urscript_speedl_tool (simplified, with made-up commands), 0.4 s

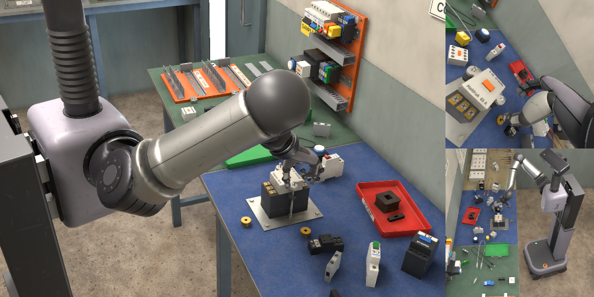R 175 662 860, 1 100 -1, 94 0 33, 46, tips 13 10 105, 20 69 106, 5 69 105, -8 34 55. Base. Camera 792, 0 55 83, 100 0 0

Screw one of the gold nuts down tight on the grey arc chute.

speedl(in_tool([-0.089, 0.006, 0.162, 0.00, 0.02, 0.01]), a=5)
rq_move(140)
set_thumb([0.001, 0.017, -0.001])
set_index([0.000, -0.011, 0.000])
set_middle([0.000, -0.014, -0.001])
set_ring([0.000, 0.000, 0.000])
set_base([0.000, 0.000, 0.000])
